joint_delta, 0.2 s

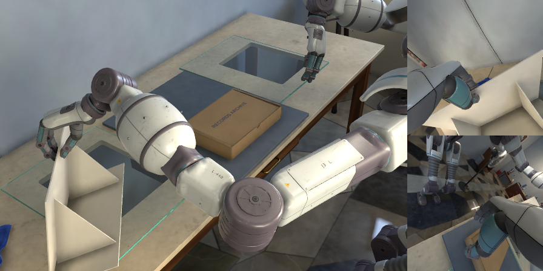R joints 83 64 -43 118 112 -87 -79, 573 -244 211, 25 9 -96, -56 83 -6, 80, tips 21 8 153, 30 108 155, 6 108 154. L joints 106 78 -61 91 45 -76 56, 766 722 344, 18 18 -97, -69 -68 -25, 0, tips 22 -52 151, 29 -69 154, 7 -70 154. Torso joints 403. Base. Camera -171 1246 1102, 53 -62 -59, -78 -63 -4

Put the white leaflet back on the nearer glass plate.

R499500500500500501499499t500500500i500500500m500500500 L492489510519538540446501t503476489i500519492m500508496
